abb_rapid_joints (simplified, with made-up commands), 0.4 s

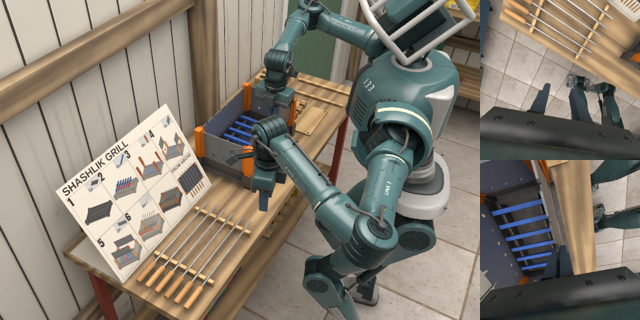R joints 98 22 -94 109 -83 87 11, 383 -28 169, 1 0 -100, -97 24 -1, 3. L joints 113 88 -96 128 101 -103 42, 313 362 222, 0 0 -100, 2 -100 0, 37. Torso joints 355. Base. Camera 161 1125 1041, 20 -72 -67, -96 -28 0
T_ROB_R: MoveAbsJ [98.3,21.9,-93.9,108.8,-83.4,86.8,10.7], v10, fine, tool0;
T_ROB_R: g_MoveTo 2.9;
T_ROB_L: MoveAbsJ [113.0,88.1,-96.1,127.8,101.0,-102.7,41.9], v10, fine, tool0;
T_ROB_L: g_MoveTo 37.5;
Set_torso [355.5];
Set_base [0.0,0.0,0.0];

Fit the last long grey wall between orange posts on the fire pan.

T_ROB_R: MoveAbsJ [95.1,21.6,-96.6,109.0,-87.5,84.1,11.2], v80, fine, tool0;
T_ROB_R: g_MoveTo 0.0;
T_ROB_L: MoveAbsJ [112.9,88.1,-96.2,127.7,101.0,-102.7,41.9], v10, fine, tool0;
